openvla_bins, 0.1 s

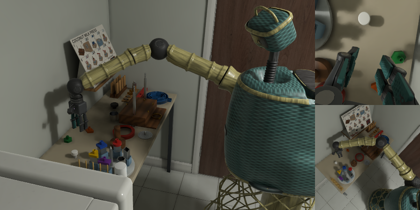R -421 112 1634, -2 89 46, -83 -27 49, 44. Camera 1005, 2 -89 -46

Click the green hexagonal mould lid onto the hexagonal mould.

114 130 141 127 152 140 101
